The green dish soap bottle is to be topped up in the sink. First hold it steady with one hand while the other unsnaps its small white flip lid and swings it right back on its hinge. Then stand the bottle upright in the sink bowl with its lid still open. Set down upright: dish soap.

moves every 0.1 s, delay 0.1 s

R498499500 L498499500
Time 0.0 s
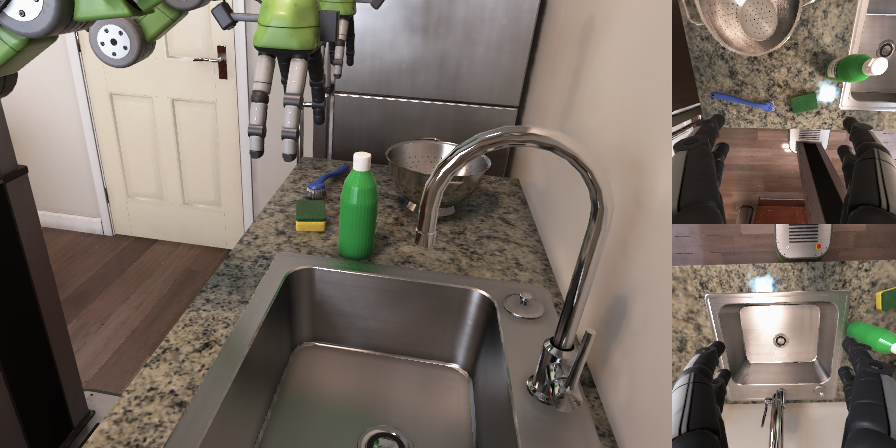C527 R489543397500600500518500598126t518426647i518574647m482574647r482426647e417508407 L502543513500600501481501402126t518574647i518426647m482426647r482574647e429508512

Lt500492503i500504502m500504502r500496502
Lt500463510i500514506m500514506r500486506
Lt500431507i500537510m500537510r500463510
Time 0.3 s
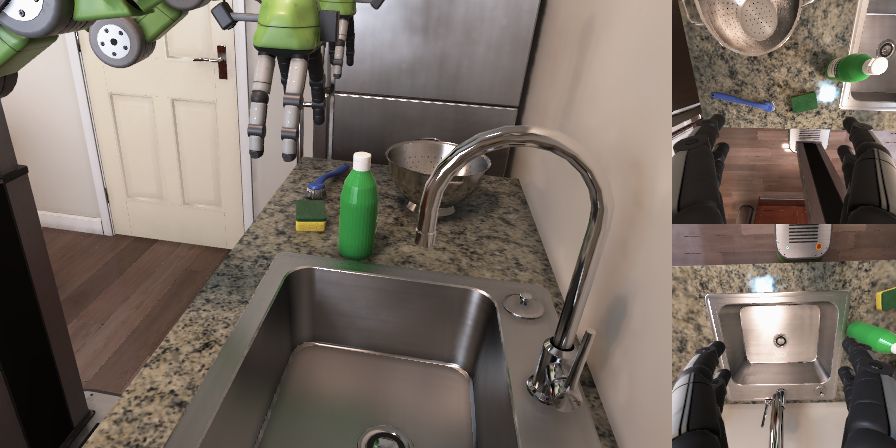C527 R489543397500600500518500598126t518426647i518574647m482574647r482426647e417508407 L502543513500600501481501402126t518573647i518426647m482426647r482574647e429508512

Lt500408490i500558508m500558508r500442508
Lt500420476i500547505m500547505r500453505
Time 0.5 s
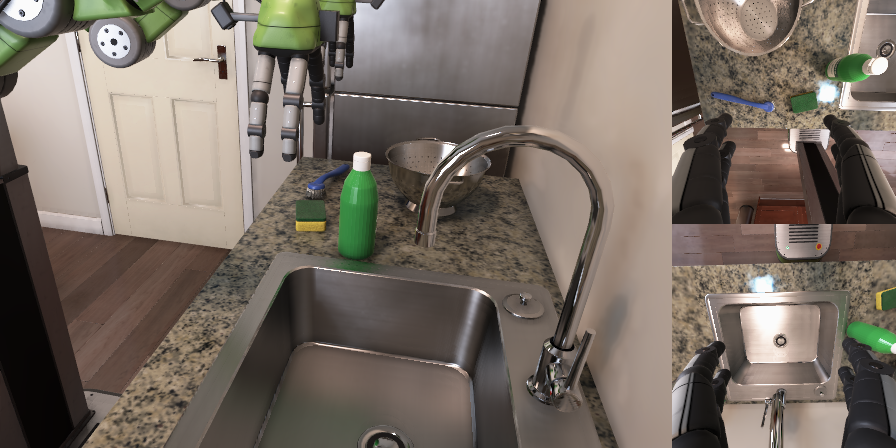C527 R489543397500600500518500598126t518426647i518574647m482574647r482426647e417508407 L502543513500600501481501402087t518541656i518438652m482438652r482562652e429508512

Lt500452478
hold
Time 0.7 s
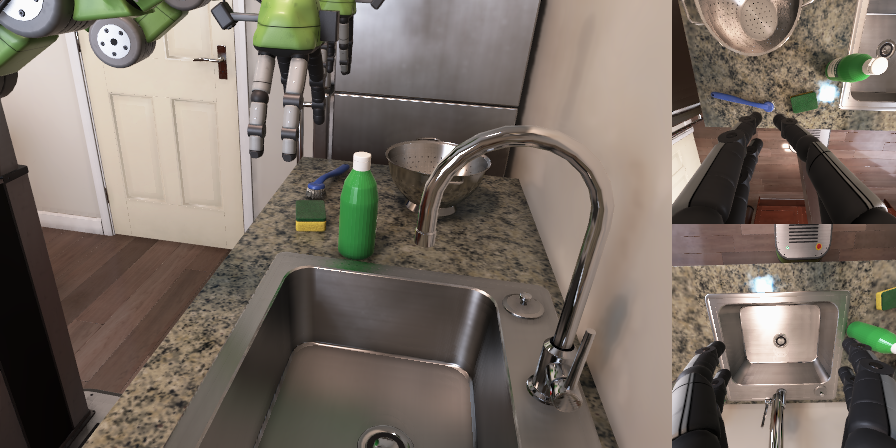C527 R489543397500600500518500598126t518426647i518574647m482574647r482426647e417508407 L502543513500600501481501402000t518483647i518472658m482473658r482527658e429508512

Lt499485488i500521498m500509498r500491498
Lt495495495i500532488m500512490r500488490
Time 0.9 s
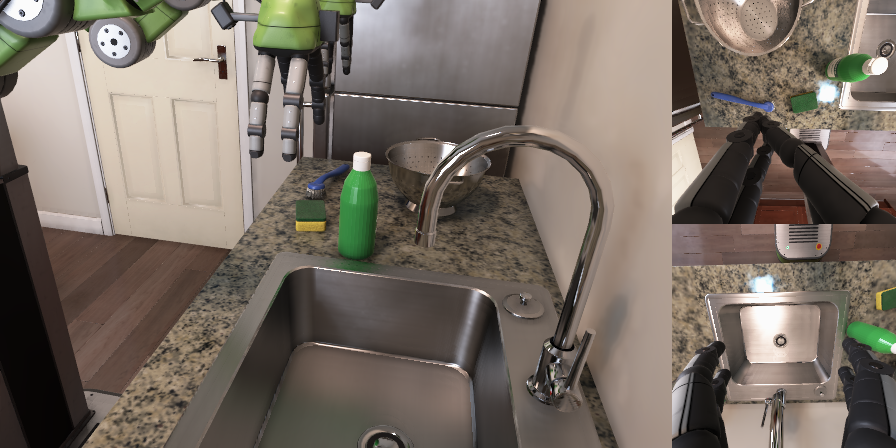C527 R489543397500600500518500598126t518426647i518574647m482574647r482426647e417508407 L502543513500600501481501402000t518478644i518467658m482483657r482517657e429508512

Lt488511501i500526472m500509472r500491472
Lt486517501i500521456m500502458r500498458
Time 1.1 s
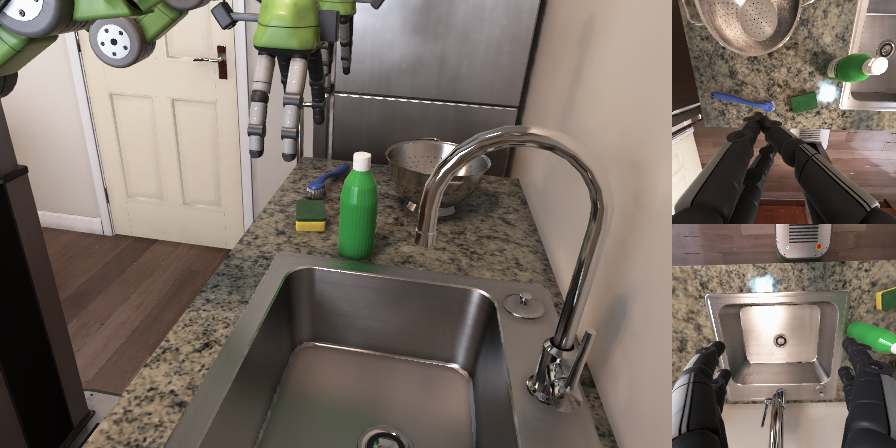C527 R489543397500600500518500598126t518426647i518574647m482574647r482426647e417508407 L502543513500600501481501402000t517479645i518470658m482491655r482509655e429508512

Lt487519501i500513459m500497463r500503463
Lt494514501m500496477r500504477
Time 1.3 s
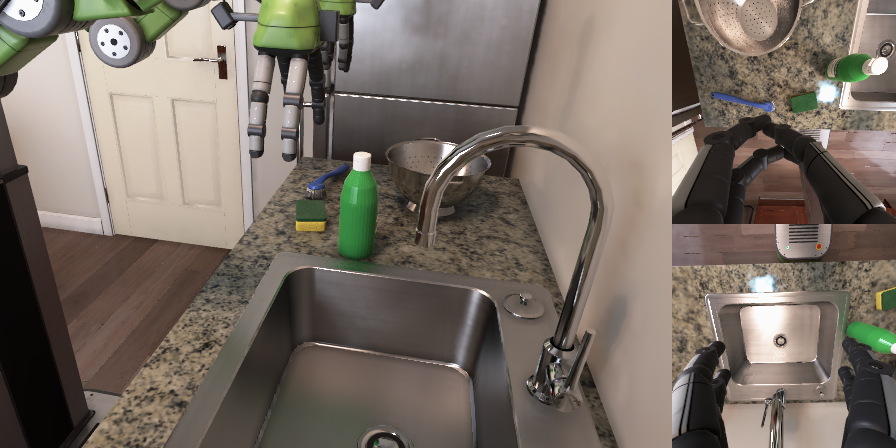C527 R489543397500600500518500598126t518426647i518574647m482574647r482426647e417508407 L502543513500600501481501402000t507487645i518483641m482494635r482506635e429508512

Lt496508500i500496488m500498488r500502488
Lm500497494r500503494
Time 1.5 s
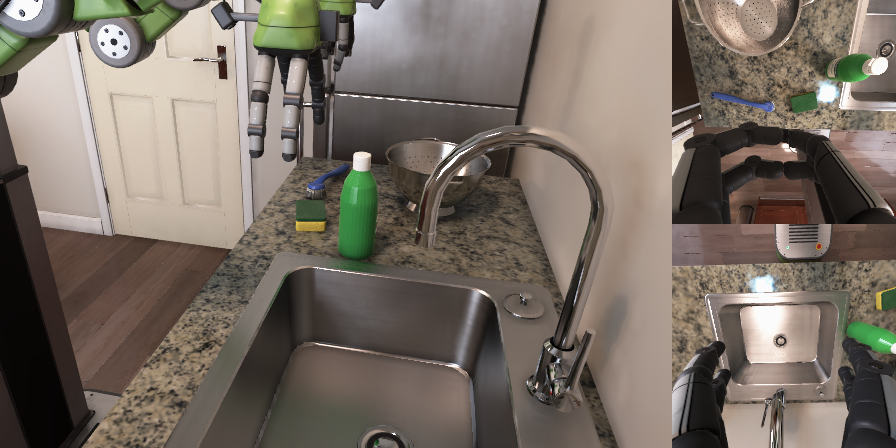C527 R489543397500600500518500598126t518426647i518574647m482574647r482426647e417508407 L502543513500600501481501402000t502498646i518490615m482492614r482508614e429508512

Lt499501500i500499496
R497501502499500500500t500506500i500494500m500494500r500506500 L499500499499504500500t500499500m500498499r500502499
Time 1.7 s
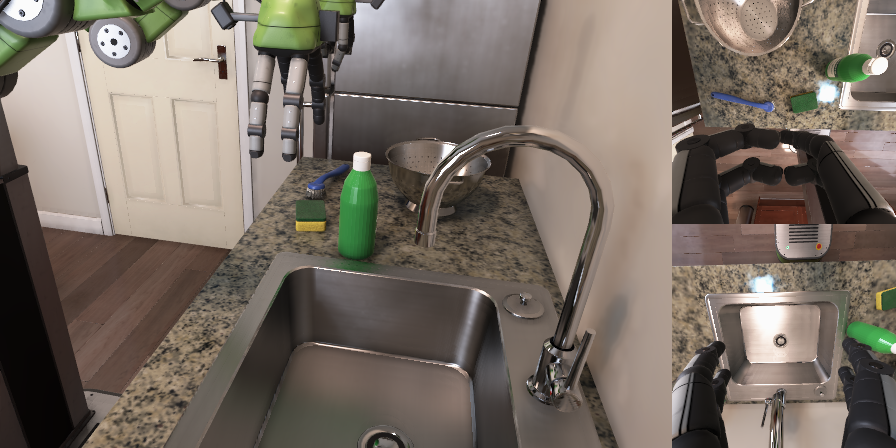C527 R489543397500600500518500598126t518426647i518574647m482574647r482426647e417508407 L502543513500600501481501402000t500501646i518488611m482491609r482509609e429508512

R496503506498500500500t500512500i500489500m500489500r500511500 L501500497499510500500t500498500i500500499
R494507513495499499500i500489500m500489500r500511500 L503501494497521500500
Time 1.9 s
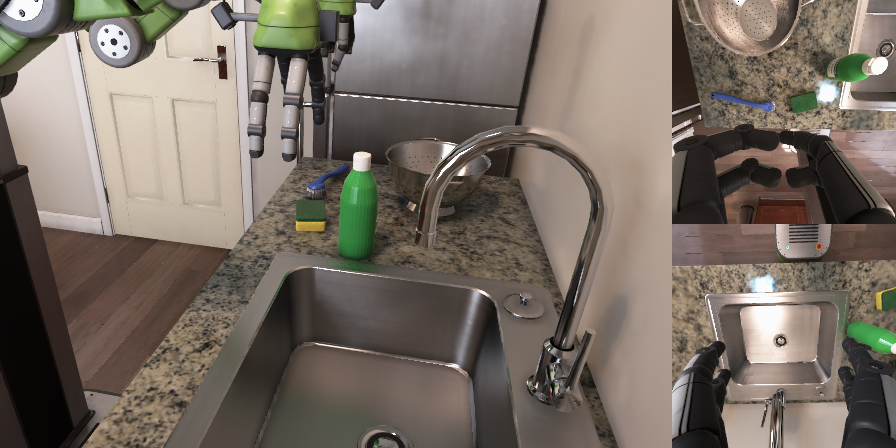C527 R489543397500600500518500598126t518427647i518573647m482573647r482427647e417508407 L502543513500600500480500402000t500501646i518488609m482489608r482511608e429508512

R492511520492498499500t500509499i500489499m500489499r500511499 L504503492495532499500t500500501i500501499
R491514526491498498500t500506500i500496500m500496500r500504500 L505504491494540499500t500500501
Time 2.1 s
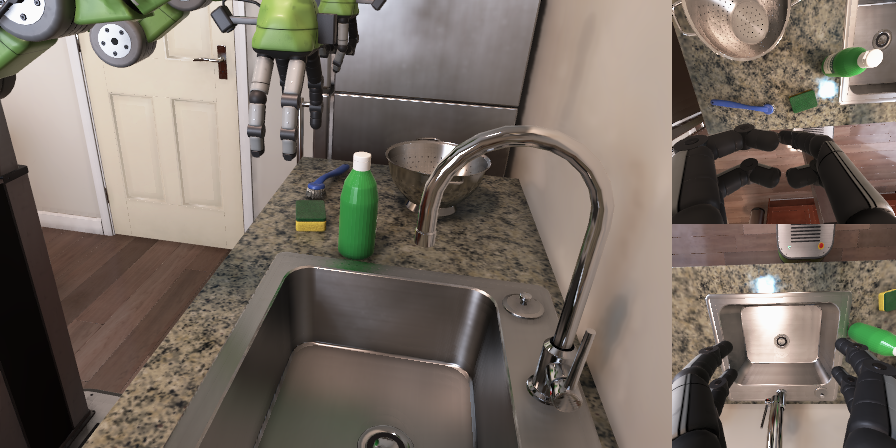C527 R488545400500600497518503598111t518436647i518564647m482564647r482436647e416510409 L503543512500600499467499406000t500500646i518488609m482489608r482511608e430508512

R490515529490497497500i500496500m500496500r500504500 L506505490493544498500
R490517529490497496500t500499501i500493501m500493501r500507501 L507504489493546497500
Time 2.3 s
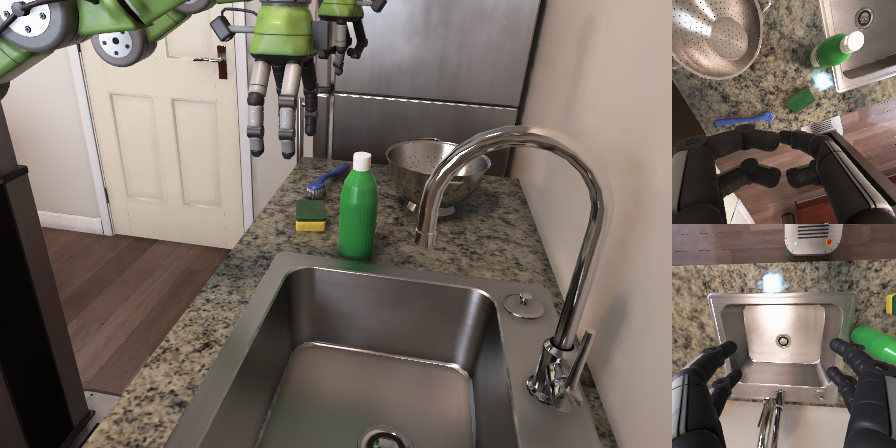C527 R487548405502599490516510598102t518441646i518559647m482559647r482441647e413514413 L504545510499600495442495418000t500500647i518488608m482489608r482511608e432509512

R491518529490497495500t500510502i500476501m500476501r500524501e484521521 L508504488492546495500
R493518529491497493500t500501500i500499500m500499500r500501500 L508504487492547494500
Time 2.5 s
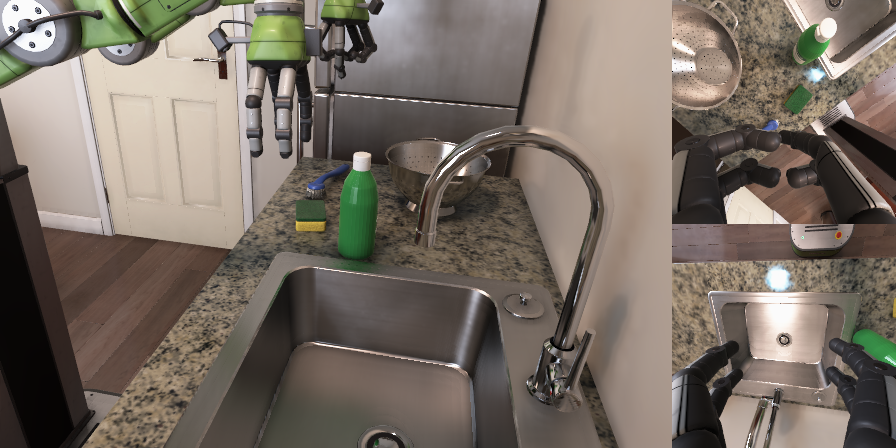C527 R485551410505598483515516598100t518442647i518557647m482557647r482443647e410519417 L506546508498599490419493441000t500500647i518489608m482489608r482511608e434510513

R494517529491497492500t500509500i500491500m500491500r500509500 L507505488492547493500
R495517529492497491500t500496499i500512499m500512499r500488499 L507504488492546492500
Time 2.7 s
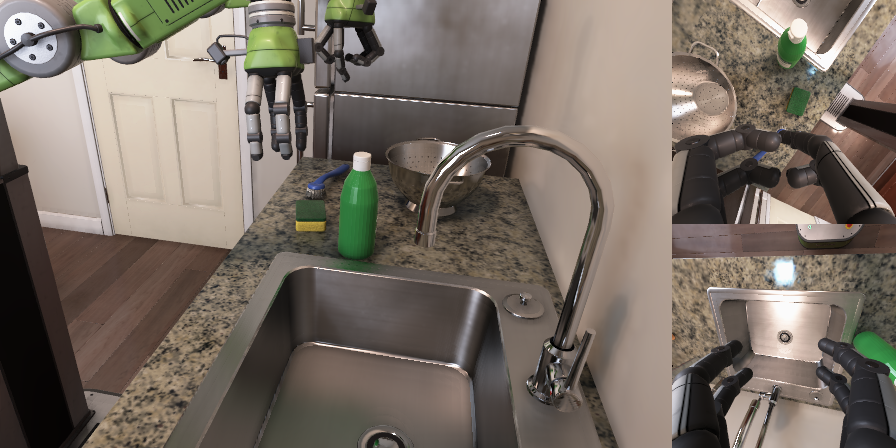C527 R484555416510597476513522597082t518447648i518545648m482545648r482455648e406523421 L508547505498599485404493471000t500500647i518489608m482489608r482511608e436511513

R496518529493497489500t500497499r500492499 L507505488492546491500
R497519529495497488500i500509499m500509499 L507504488491546490500
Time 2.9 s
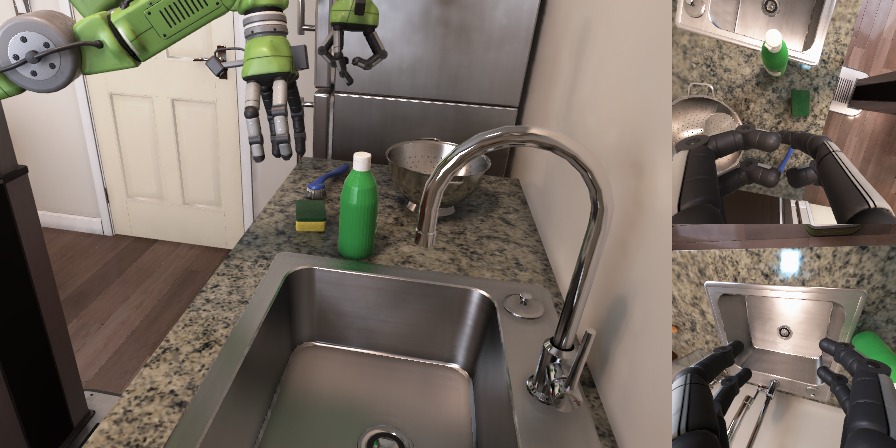C527 R483558422516594471513527595084t518448648i518548648m482548648r482452648e403529425 L509548502497598481400498504000t500500647i518489608m482489608r482511608e439512513

R498519529496497488500e493519507 L507504488491546489500e511504501
R500519528497497487500e492509506 L507504487491545488500e510501501
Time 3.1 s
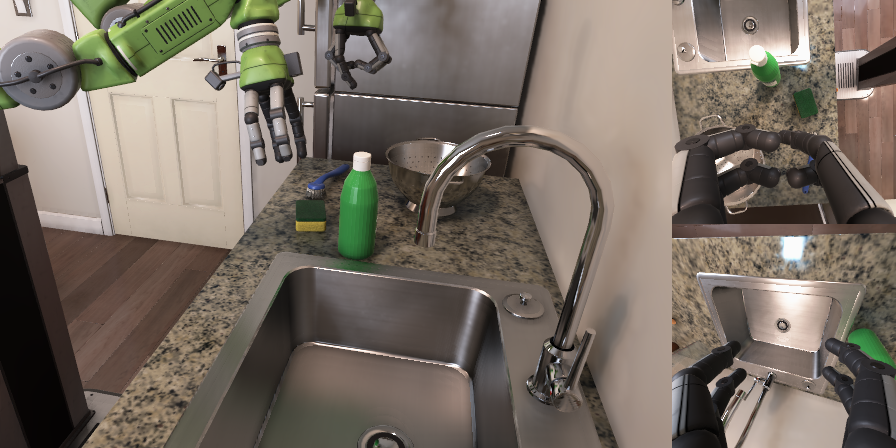C527 R483562428525591467513530594096t518444647i518555647m482555647r482445647e399536428 L511549500496597476407505536000t500500647i518489608m482489608r482511608e441514513

R501519527498496486500e489505504 L507504487491545487500e509500501
R502519526500496485500 L507505487491545485500
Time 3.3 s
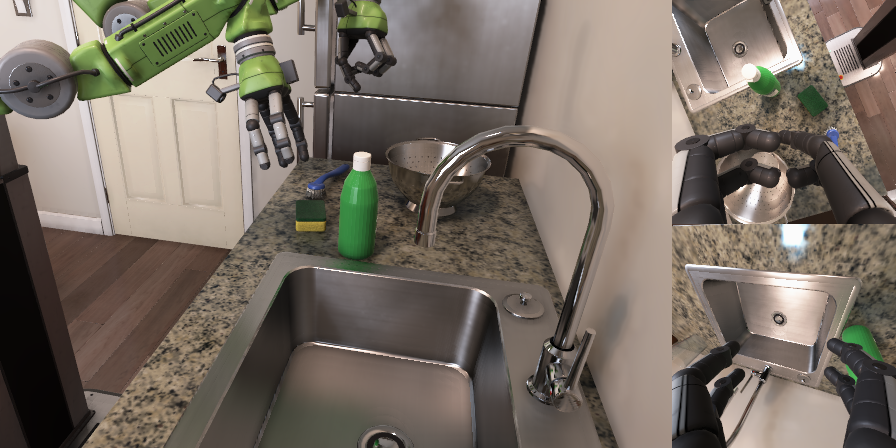C527 R484566434533588465514532594097t518443647i518556647m482556647r482444647e396538430 L513550497495596471424515563000t500500647i518489608m482489608r482511608e443514513

R503518526502497485500 L507504488490544484500e509503501
R504519526503498485500e493517502 L507505488490543483500e509502501
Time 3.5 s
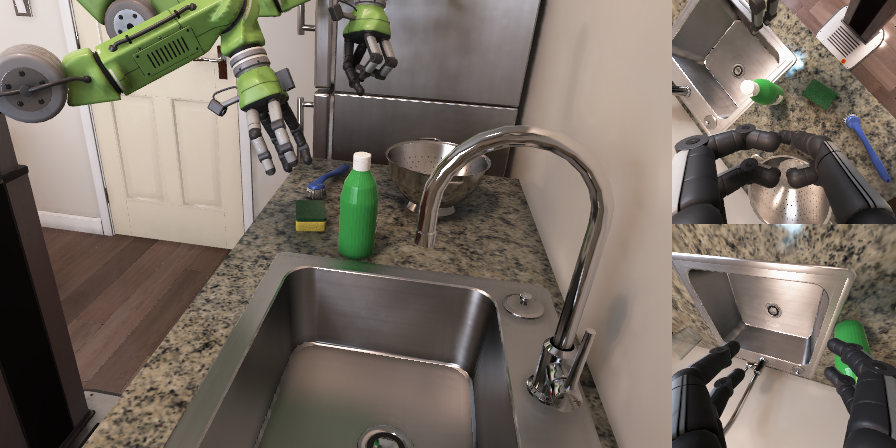C527 R485570440542584466515531594097t518443647i518557647m482557647r482444647e391541431 L515551495494594467449526582000t500500647i518489608m482489608r482511608e445514514

R506519526503498485500e493508501 L507504488490543482500e509502501
R508517526504498485500e492503500 L507504487490543481500e510504500
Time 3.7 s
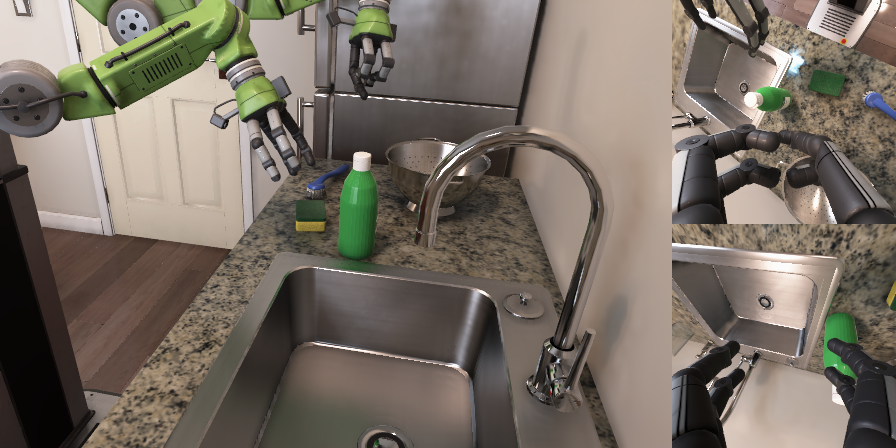C527 R486574446551580468516528595097t518443647i518557647m482557647r482444647e388546431 L517553492493592462479536591000t500500647i518489608m482489608r482511608e446515514

R509519525506498485500e494504500 L507506487490543480500e510505500
R510518524507498486500 L507504487490542479500
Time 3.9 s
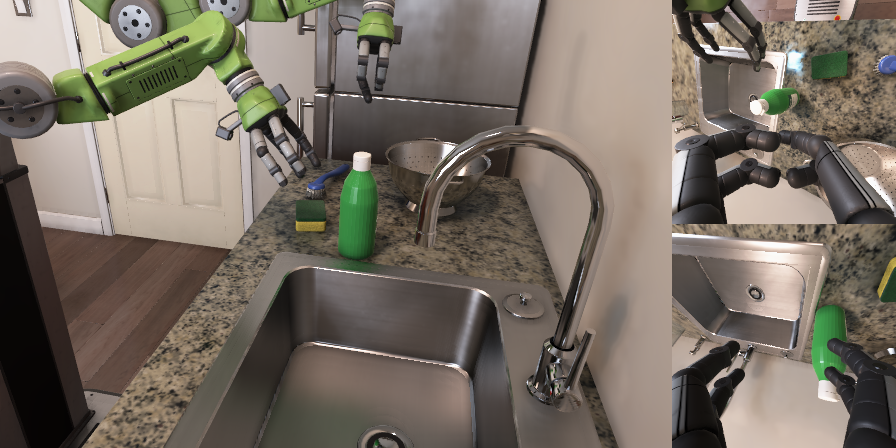C527 R488577451559575470518524595097t518443647i518557647m482557647r482444647e386547432 L519554490493590458512543590000t500500647i518489608m482489608r482511608e448515514

R511518523508498486500 L507504487490541478500
R512517522508498487500 L507505488490539477500
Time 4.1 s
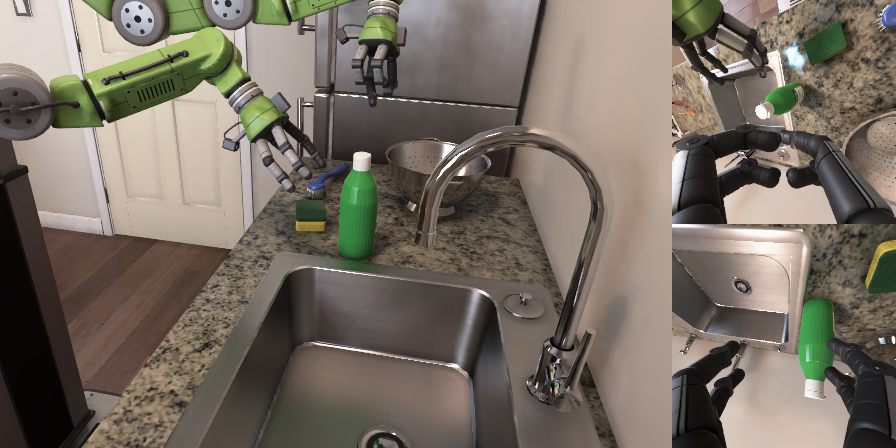C527 R491581457567570474519517597097t518443647i518557647m482557647r482444647e384548432 L520555487492588454544545578000t500500647i518489608m482489608r482511608e450516514

R512516520509498489500 L506504489490536478500
R511512516508498491500 L505503491492530482500
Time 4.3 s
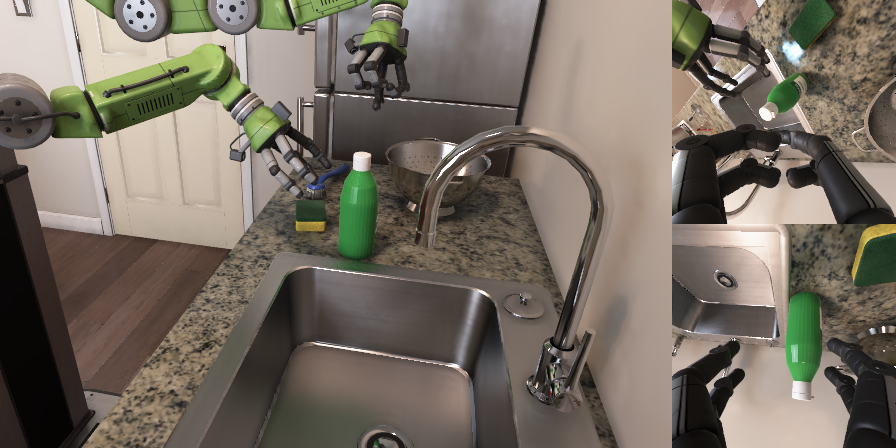C527 R494585462573565479519510598097t518443647i518557647m482557647r482444647e383552432 L522556484492586450570541558000t500500647i518489608m482489608r482511608e452518514

R508509511506499493500 L503502493494522486500
R504504505 L500500495496512491500
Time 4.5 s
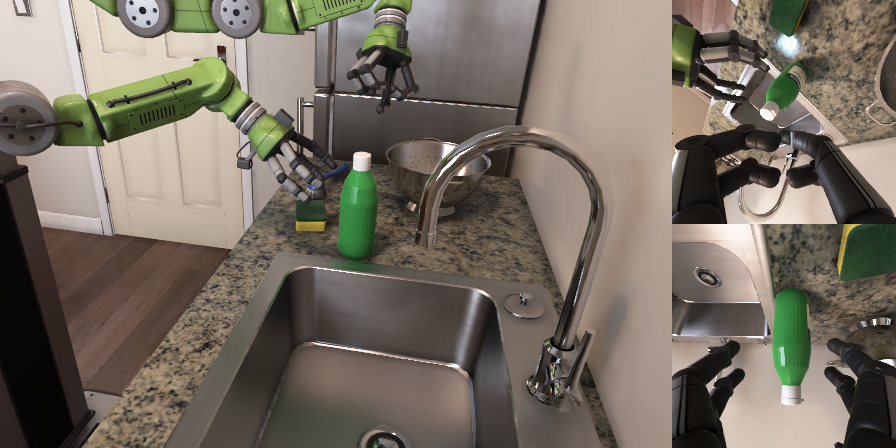C527 R496588466577561483519503598097t518443647i518557647m482557647r482444647e384554433 L524557483491584447586533538000t500500647i518489608m482489608r482511608e453519514

R501501501501500498500
hold
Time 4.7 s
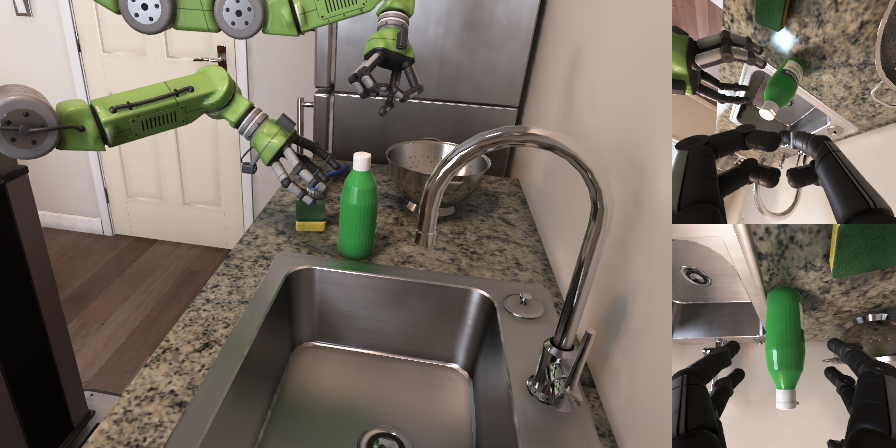C527 R498589467579559485519500598097t518443647i518557647m482557647r482444647e384555433 L525557482491583445592528528000t500500647i518489608m482489608r482511608e454520514

R498499499
hold
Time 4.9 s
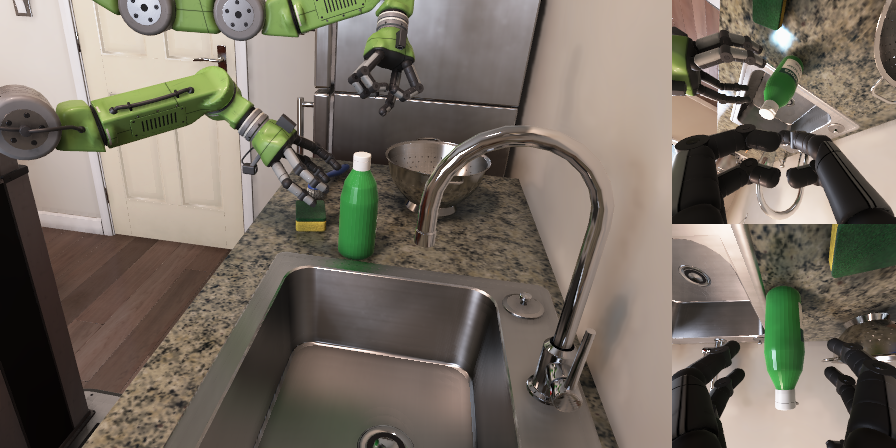C527 R498589468580559485519500598097t518443647i518557647m482557647r482444647e384555433 L524557482492583445592528527000t500500647i518489608m482489608r482511608e454520514

hold
R499499498
R498499497 L496499498
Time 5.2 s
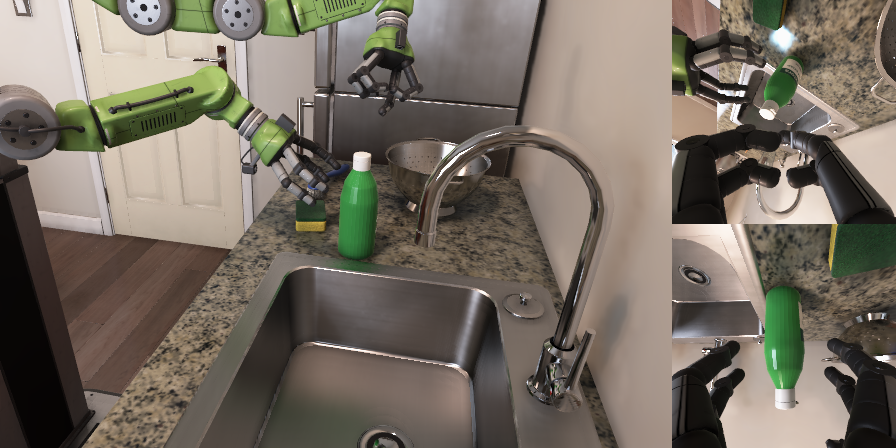C527 R498589468580559485518500598097t518443647i518557647m482557647r482444647e384555433 L524557482492583445592528528000t500500647i518489608m482489608r482511608e454520514

L496498498
hold
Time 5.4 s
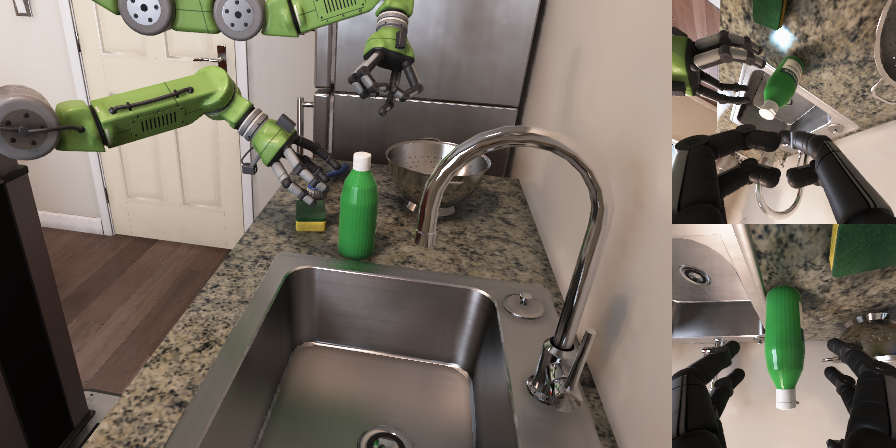C527 R498589467579559485518500598097t518443647i518557647m482557647r482444647e384555433 L524557481492583444592528528000t500500647i518489608m482489608r482511608e454521514

hold
hold
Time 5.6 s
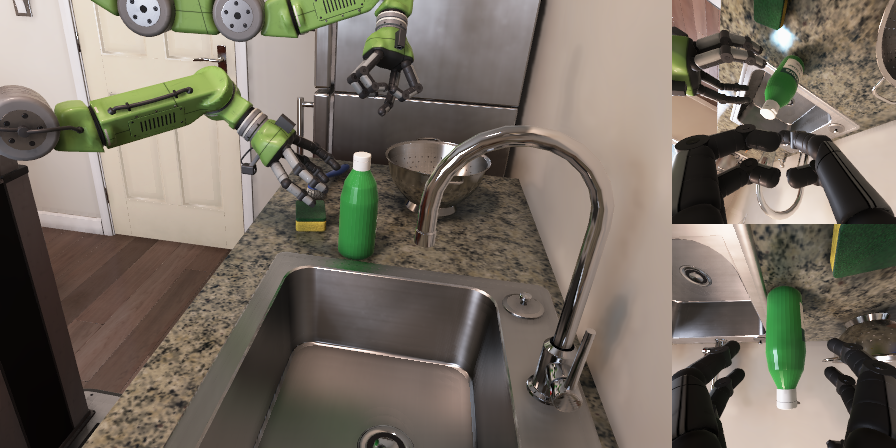C527 R498589467579559485518500598097t518443647i518557647m482557647r482444647e383555433 L524557481492583444592528528000t500500647i518489608m482489608r482511608e453521514

R504501499 L497501498
R510505498t500506500i500498500m500498500r500502500 L497504496
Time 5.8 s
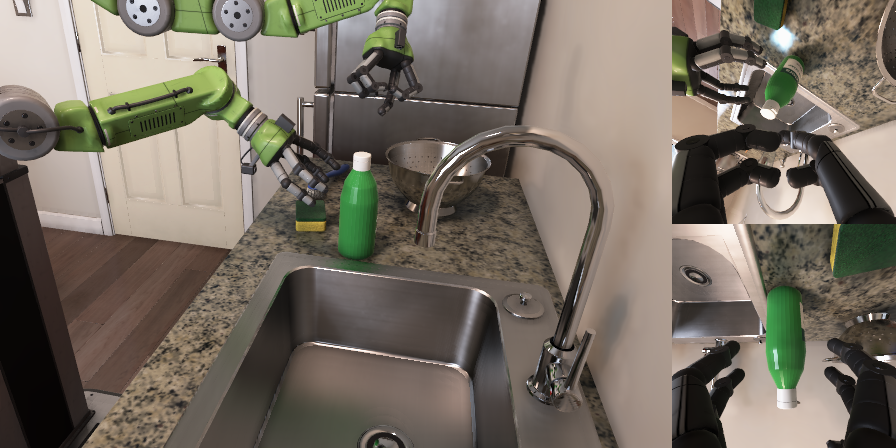C527 R498589467580559485518500598097t518443647i518557647m482557647r482444647e383555433 L524557481492583444592528528000t500500647i518489608m482489608r482511608e453521514

R518510496t500507500i500496500m500496500r500504500 L497507493
R523514495i500495500m500495500 L497510492
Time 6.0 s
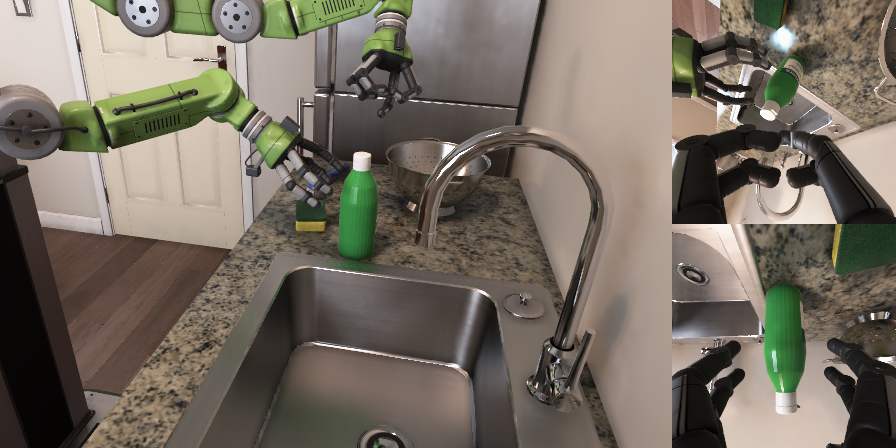C527 R501590467579559485519500598094t518446647i518556647m482556647r482444647e385555434 L524558481492583445592528528000t500500647i518489608m482489608r482511608e453521514

R526516495t500502500i500495500m500495500r500504500 L497511490
R525517495r500504500 L497511491501501500500
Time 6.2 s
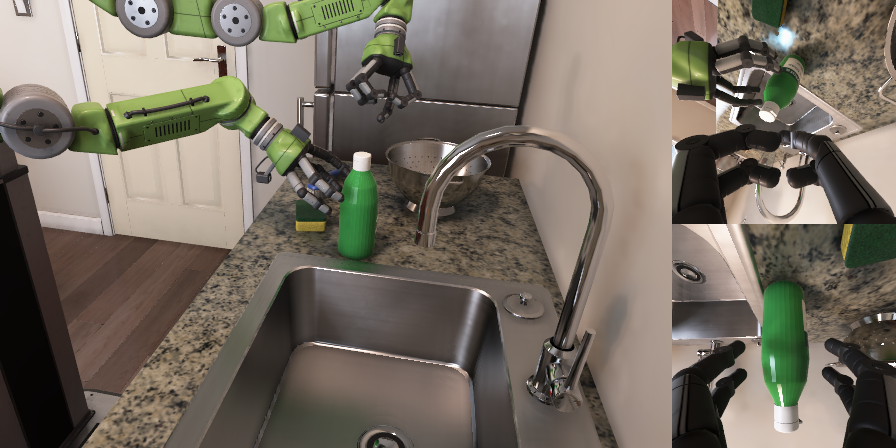C527 R506594466579559485519500598087t518450647i518553647m482553647r482447647e389555435 L524560479492583445592528528000t500500647i518489608m482489608r482511608e453523513

R519513495r500503500 L497508492
R512509496i500494500m500494500r500505500 L497505494
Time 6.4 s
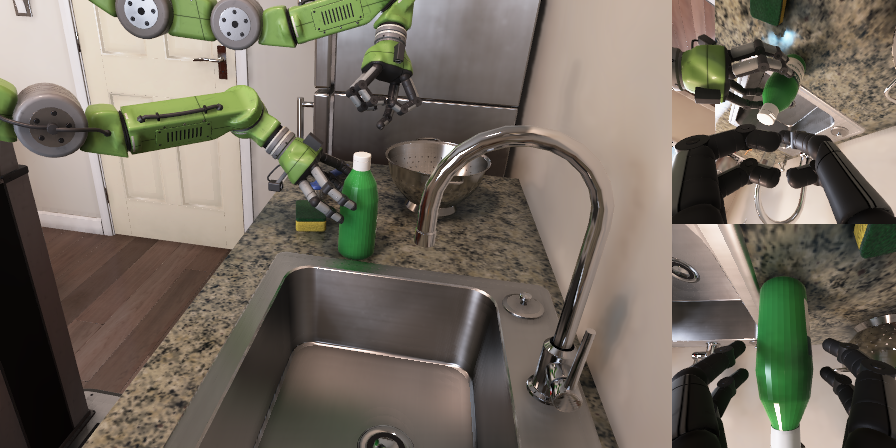C527 R511597465579559485519500598085t518450647i518551647m482551647r482449647e393555436 L524563477491583445592528527000t500500647i518489608m482489608r482511608e453524512

R505504498i500498500m500498500r500502500
Rt500505500i500493500m500493500r500506500
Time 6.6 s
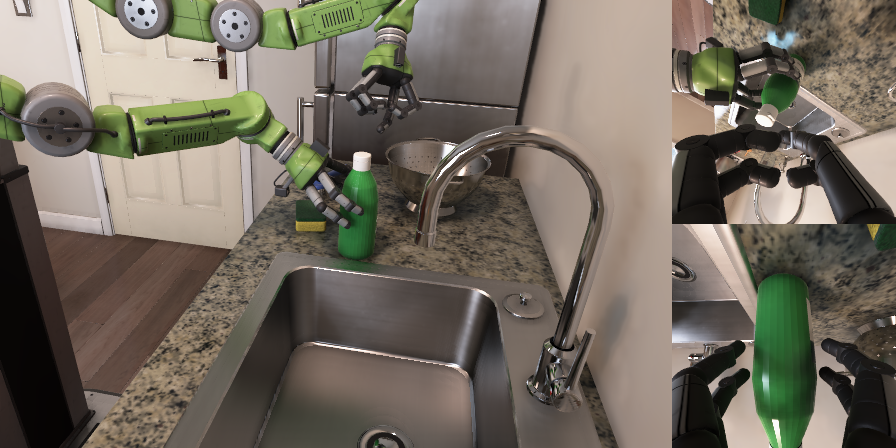C527 R514599464579559485519500598083t518449647i518549647m482549647r482451647e396554437 L524564476491583445592528527000t500500647i518489608m482489608r482511608e453525511

Rt500511500i500490500m500490500r500511500
Rt500511500i500488500m500488500r500512500
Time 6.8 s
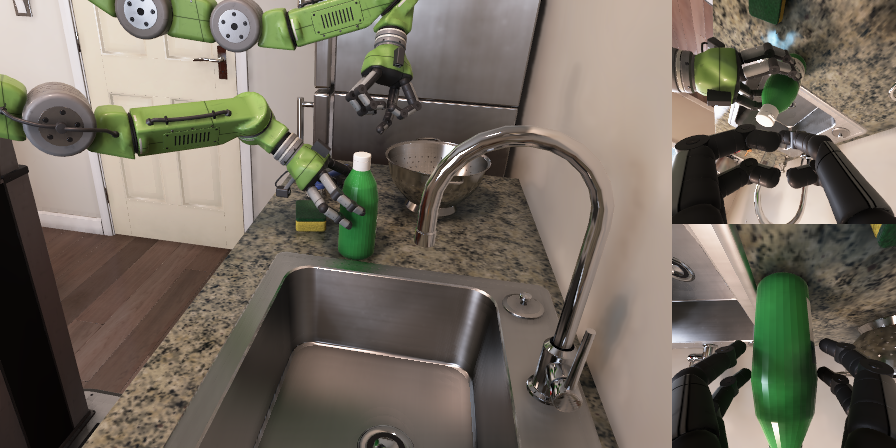C527 R514599465579559485519500598078t518452647i518546647m482546647r482453647e396554437 L523564476491583445592528527000t500500647i518489608m482489608r482511608e453525511

Rt500508500i500488500m500488500r500512500
Rt500507500i500495500m500495500r500505500
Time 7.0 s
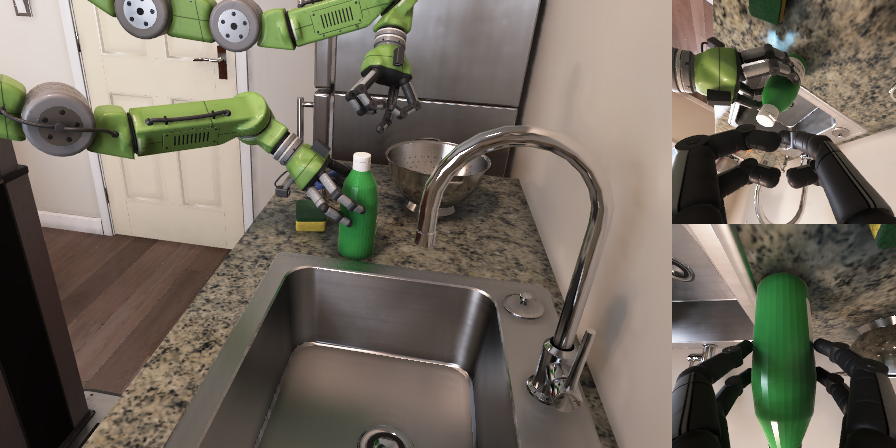C527 R514599465580559485518500598065t518459647i518540647m482541647r482459647e396554437 L523564476491583445592528527000t500500647i518489608m482489608r482511608e453525511

Rt500504500i500495500m500500499r500500499
Rt500505500i500495500
Rt500500499
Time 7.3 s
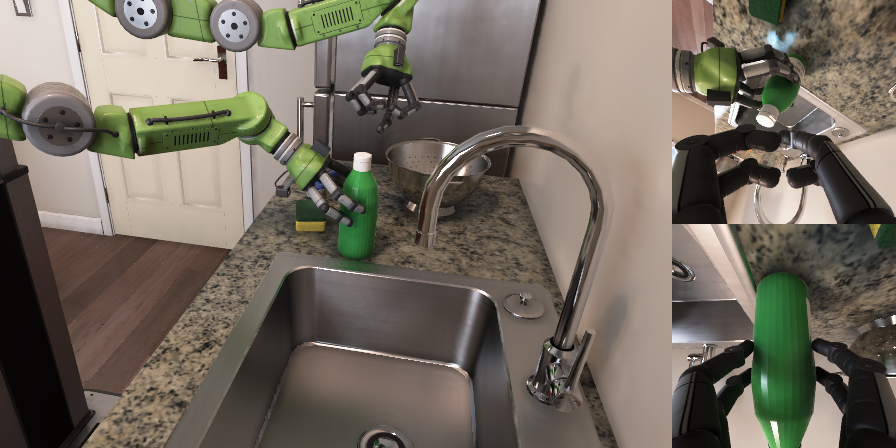C527 R514599465580559485519500598063t518460647i518539647m482541647r482459647e396554437 L523564476491583445592528527000t500500647i518489608m482489608r482511608e453525511

hold
Rt500503499i500496499m500496500r500504500
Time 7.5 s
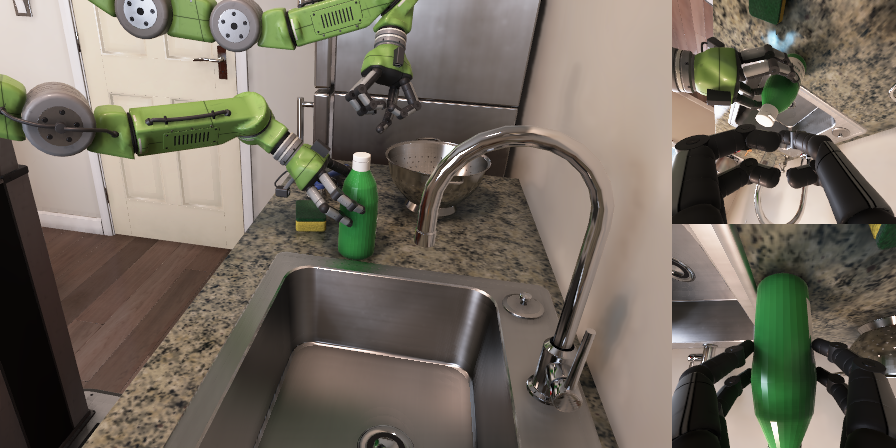C527 R514599465579559485519500598063t518460647i518539647m482541646r482458646e396554437 L523564476491583445592528527000t500500647i518489608m482489608r482511608e453525511

Rt500508499i500490498m500490499r500510499
Rt500512499i500484497m500485499r500516499
Rt500512499m500485498r500516498
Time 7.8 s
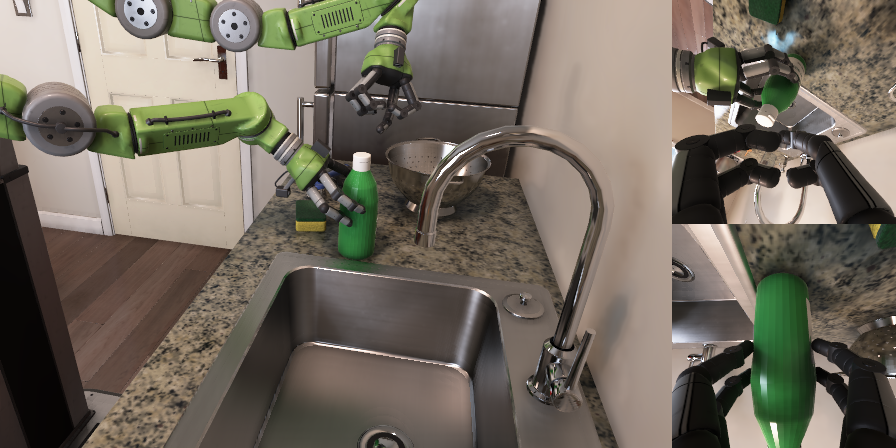C527 R514599465579559485519500598062t518460646i518538647m482540646r482460646e396554437 L524564476491583445592528527000t500500647i518489608m482489608r482511608e453525511

Rt500512498i500484497m500485498r500515498
Rt500512498i500484497m500484498r500515498
hold
R499499499i500484497
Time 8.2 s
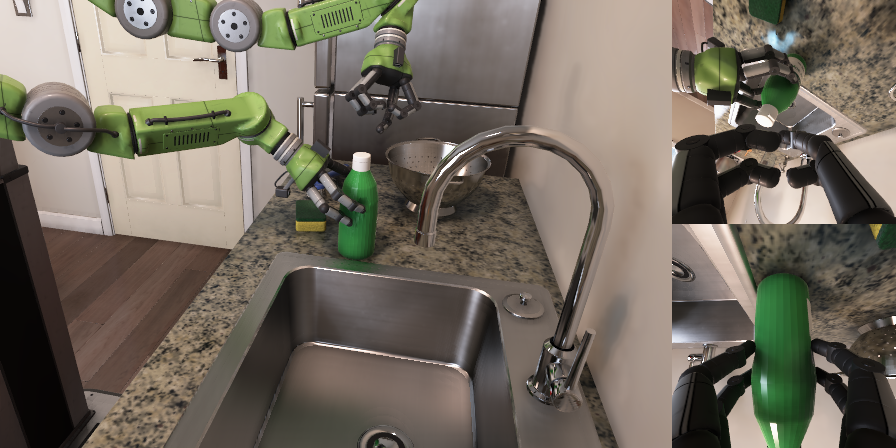C527 R514599465579559485518500598059t518462646i518537646m482538646r482462646e396554437 L523564476491583445592528527000t500500647i518489608m482489608r482511608e453525511

Rr500515498
hold
Rt500512499
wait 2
Rt500512498
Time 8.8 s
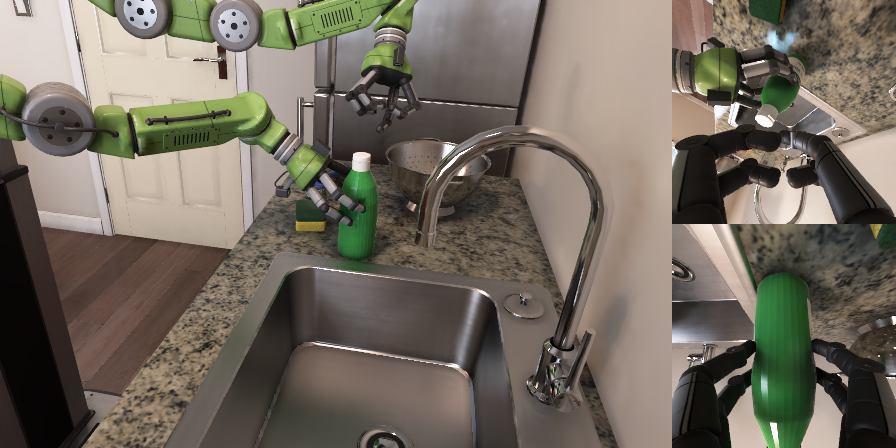C527 R514599465579559485518500598058t518463647i518536646m482538646r482463646e396554437 L523564476491583445592528527000t500500647i518489608m482489608r482511608e453525511

Ri500484498m500484498r500515498
L497501499
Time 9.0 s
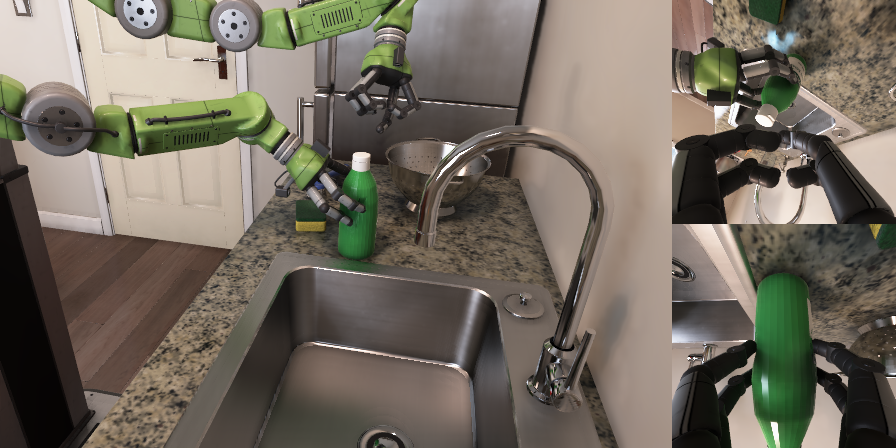C527 R514599465579559485518500598056t519463647i518535646m482538646r482463646e396554437 L523564476491583445592528527000t500500647i518489608m482489608r482511608e453525511

L497506498
Rt500512498 L496511496
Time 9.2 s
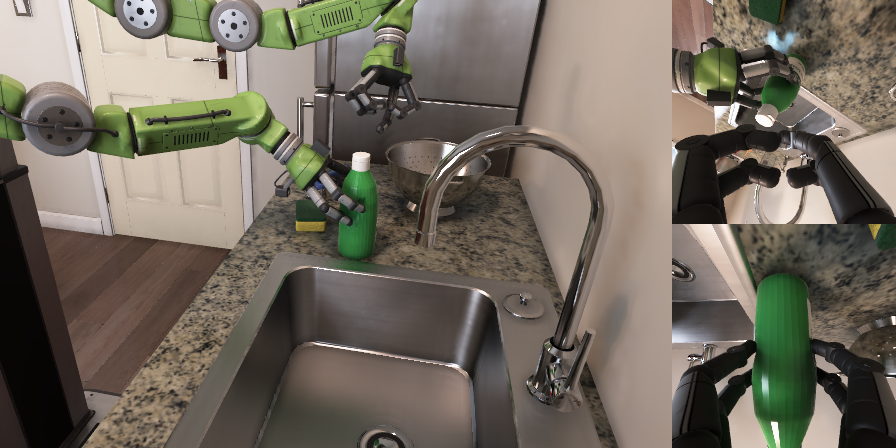C527 R514599465579559485518500598056t519463647i518535646m482538647r482463646e396554437 L523564476491583445592528527000t500500647i518489608m482489608r482511608e453525511

L495517495
L493521493500499500500
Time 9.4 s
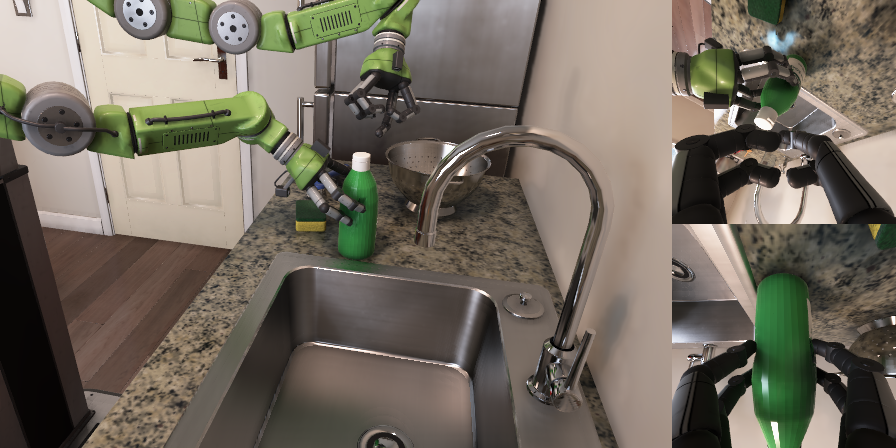C527 R514599465579559485518500598056t519463647i518535646m482538647r482463646e396554437 L523566476491583445592528527000t500500647i518489608m482489608r482511608e452527511

L492522491
L492520490
